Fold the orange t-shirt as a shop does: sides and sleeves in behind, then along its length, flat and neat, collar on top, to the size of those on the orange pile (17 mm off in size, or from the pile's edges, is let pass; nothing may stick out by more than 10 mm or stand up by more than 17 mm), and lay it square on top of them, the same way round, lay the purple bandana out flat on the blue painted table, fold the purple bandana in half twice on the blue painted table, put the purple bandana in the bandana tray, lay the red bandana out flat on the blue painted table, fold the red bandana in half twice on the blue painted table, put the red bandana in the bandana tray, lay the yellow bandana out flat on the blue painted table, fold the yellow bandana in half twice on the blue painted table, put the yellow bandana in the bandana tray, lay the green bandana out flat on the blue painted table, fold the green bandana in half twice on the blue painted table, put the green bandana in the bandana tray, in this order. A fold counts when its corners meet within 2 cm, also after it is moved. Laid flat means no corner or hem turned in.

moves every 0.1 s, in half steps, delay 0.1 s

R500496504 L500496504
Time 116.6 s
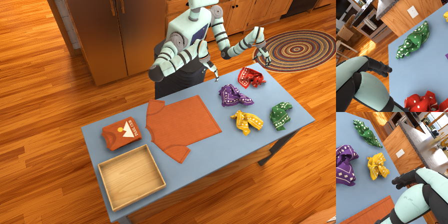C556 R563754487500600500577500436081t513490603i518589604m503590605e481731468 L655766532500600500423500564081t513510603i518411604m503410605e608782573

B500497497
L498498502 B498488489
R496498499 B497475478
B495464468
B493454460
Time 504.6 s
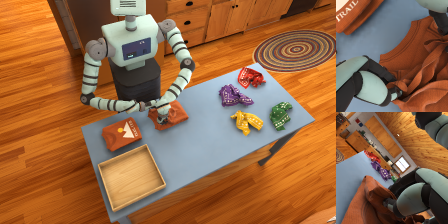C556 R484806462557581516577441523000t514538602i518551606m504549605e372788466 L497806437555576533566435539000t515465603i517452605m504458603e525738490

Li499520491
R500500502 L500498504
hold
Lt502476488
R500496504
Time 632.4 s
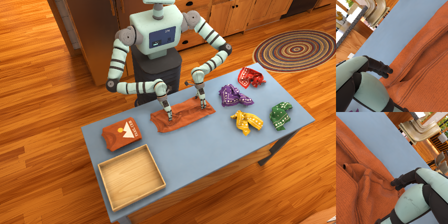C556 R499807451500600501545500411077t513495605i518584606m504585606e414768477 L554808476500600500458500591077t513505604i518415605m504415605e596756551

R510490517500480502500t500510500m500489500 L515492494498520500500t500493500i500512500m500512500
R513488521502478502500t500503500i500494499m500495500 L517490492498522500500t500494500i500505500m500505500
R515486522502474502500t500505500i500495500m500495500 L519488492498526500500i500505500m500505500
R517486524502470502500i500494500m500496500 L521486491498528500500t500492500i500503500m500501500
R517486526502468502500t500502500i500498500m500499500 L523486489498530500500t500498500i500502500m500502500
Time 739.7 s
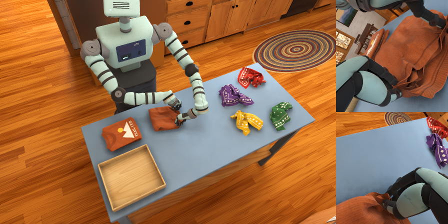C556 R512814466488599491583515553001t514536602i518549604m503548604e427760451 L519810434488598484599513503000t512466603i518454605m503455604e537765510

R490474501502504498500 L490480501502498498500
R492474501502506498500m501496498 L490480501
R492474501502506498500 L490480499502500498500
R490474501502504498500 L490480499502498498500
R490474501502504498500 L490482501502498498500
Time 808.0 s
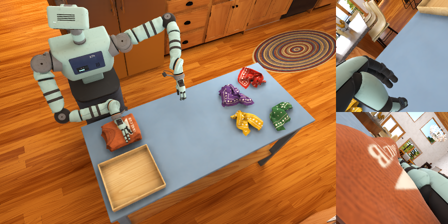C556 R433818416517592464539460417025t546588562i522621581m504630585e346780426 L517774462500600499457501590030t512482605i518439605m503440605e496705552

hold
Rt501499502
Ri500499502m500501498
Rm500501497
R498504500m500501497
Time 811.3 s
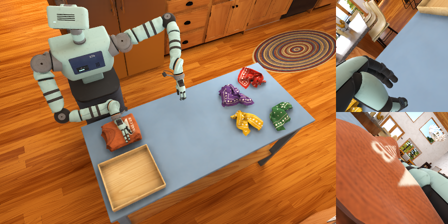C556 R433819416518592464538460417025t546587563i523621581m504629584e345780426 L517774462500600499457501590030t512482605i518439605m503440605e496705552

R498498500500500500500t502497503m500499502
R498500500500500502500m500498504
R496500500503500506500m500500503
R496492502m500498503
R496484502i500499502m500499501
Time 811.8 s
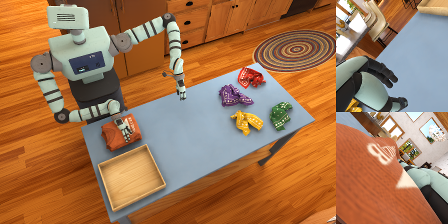C556 R433818416518592464538460417025t546586564i522619583m504629584e345781426 L517774462500600499457501590030t512482605i518439605m503440605e496705552

R498474502t502499501m500500501
R498468500t501500499i499500500m500501500
R498464500t500501498i500501498
R498464500t499502498i500502497e505490493
R498464500t499502498
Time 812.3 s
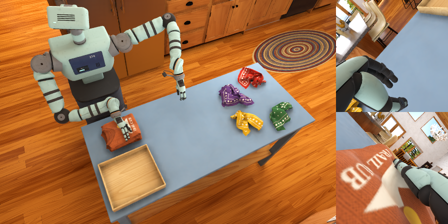C556 R433811416517592466539462416026t548585564i522618584m504629586e345780426 L517774462500600499457501590030t512482605i518439605m503440605e496705552

R498464500
R498464500
R498466502
R501468506500498500500
R503468510e512492499
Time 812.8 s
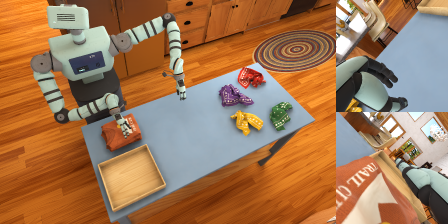C556 R433802416517592466539462416025t547587562i522620582m504629586e346779425 L517774462500600499457501590030t512482605i518439605m503440605e496705552

R504464514502498502500e516492500
R506462517504496503500
R509462521504496503500
R509460525504494503500
R510458529507494505500
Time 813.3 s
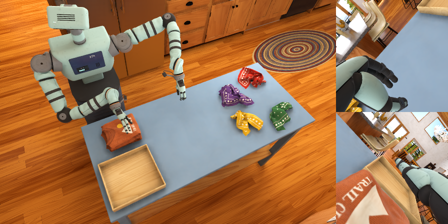C556 R436793420516594469542465416025t547587562i522620582m504629586e351778427 L517774462500600499457501590030t512482605i518439605m503440605e496705552

R510458531507494505500
R512460531506494503500e532494518
R512460533508494503500e534492518
R512462533509492505500e534490518
R512464531507492505500e534484512
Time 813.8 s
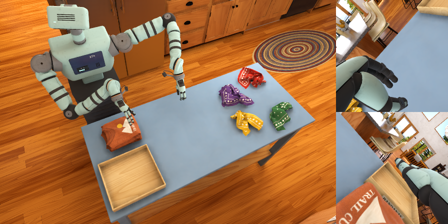C556 R439782428513596476549473417025t547587562i522620582m504629586e359778432 L517774462500600499457501590030t512482605i518439605m503440605e496705552

R512464531507494505500e533476506
R512468529506494503500e531474502
R509470527506494503500e526474501
R507476523506496503500e524478501
R506480519504496503500e520482501
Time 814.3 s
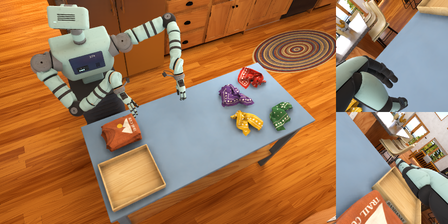C556 R443774437510598484555481419025t547587562i522620582m504629586e367772434 L517774462500600499457501590030t512482605i518439605m503440605e496705552

R504482516e516484500
R501486512502498500500e510484497
Re505488495
R496496502
hold
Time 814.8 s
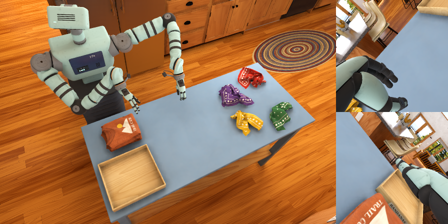C556 R445771440509599487558484420025t547587562i522620582m504629586e371769434 L517774462500600499457501590030t512482605i518439605m503440605e496705552

hold
R498500500e501492492
R498504498500502500500e498488484
R495510495498502500500e494488483
R493514493498504498500e491488479
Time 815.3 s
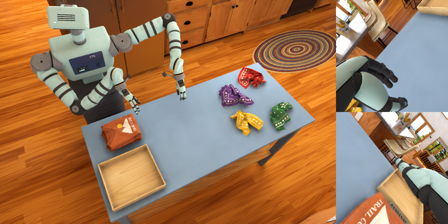C556 R445772440509599486557484419025t547587562i522620582m504629586e370768433 L517774462500600499457501590030t512482605i518439605m503440605e496705552

R493520491498506498500e489484473
R493524489498506498500e489482473
R494528487496506497500e487490479
R494532487496506497500e486500488
R492534487496506497500e487506494
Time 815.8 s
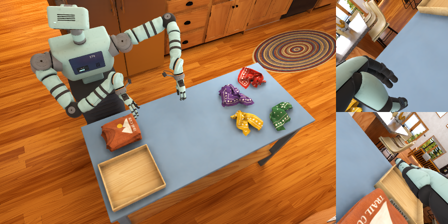C556 R444779436510598482552480417025t547587562i522620582m504629586e367765426 L517774462500600499457501590030t512482605i518439605m503440605e496705552

R492536487496508497500e487506494
R492538487498508496500
R494538487498506498500
R494536487496506499500
R494536487496506497500
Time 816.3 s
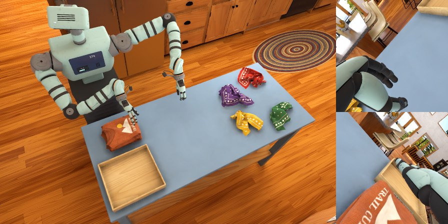C556 R443790432511597478546476415025t547587562i522620582m504629586e363767425 L517774462500600499457501590030t512482605i518439605m503440605e496705552

R495534489498506496500
R495532493498504498500
R495530495e498498498
R496526497500502500500e500496498
R498524498
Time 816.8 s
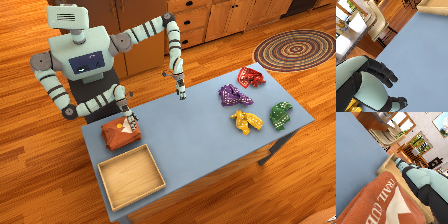C556 R442800429511596475542473414025t547587562i522620582m504629586e361769425 L517774462500600499457501590030t512482605i518439605m503440605e496705552

R498524500
R498524500
R498524500
R498522500
R498520500
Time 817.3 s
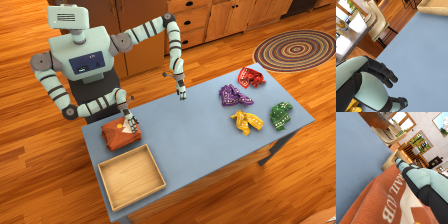C556 R442808429511596476542473413025t547587562i522620582m504629586e361770425 L517774462500600499457501590030t512482605i518439605m503440605e496705552

R498518500
R498514500e504498500
R498510502e504496500
R498508500e504498501
hold
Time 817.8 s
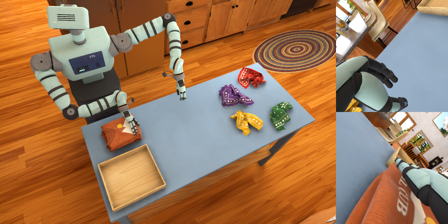C556 R443813429511596475542473413025t547587562i522621581m504629586e361770426 L517774462500600499457501590030t512482605i518439605m503440605e496705552

R500500498
R502500498i501500501
R504500498
R505500495m500499500
R505500493i500499500
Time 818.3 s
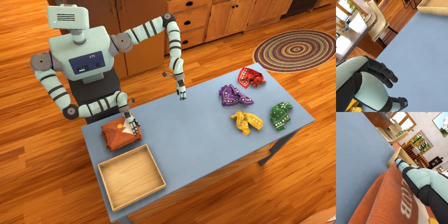C556 R444814428511596475542473413026t547587562i523622581m504629585e362769426 L517774462500600499457501590030t512482605i518439605m503440605e496705552

R505500493
R505500495i500500499
R503498496
R501498496i500501498
R502498498
